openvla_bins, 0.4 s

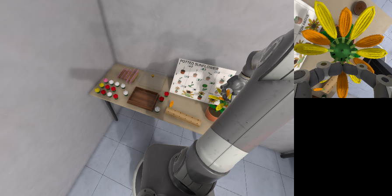R 496 9 713, -1 62 78, 15 78 -61, 0, tips 0 -13 158, 30 111 167, 0 9 160, -30 112 168. Base. Camera 811, 0 -59 -81

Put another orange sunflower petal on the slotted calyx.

128 130 134 117 137 128 0 128 128 128 128 128 128 128 128 128 128 128 128 128 128 128
